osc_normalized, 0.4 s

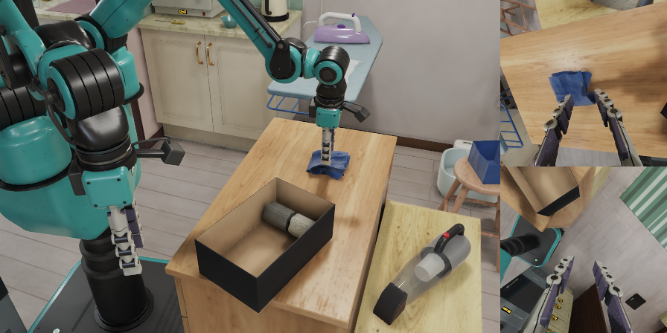R 390 -440 257, 0 1 -100, 35 -94 -1, 40. L 631 135 79, 1 19 -98, -7 -98 -19, 42. Camera 670 -848 715, -20 80 -57, 98 22 -4

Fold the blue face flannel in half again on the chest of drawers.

[0.000, 0.000, 0.000, 0.000, 0.000, 0.000, 0.31, 0.140, -0.020, -0.173, -0.007, -0.005, -0.320, 0.27]
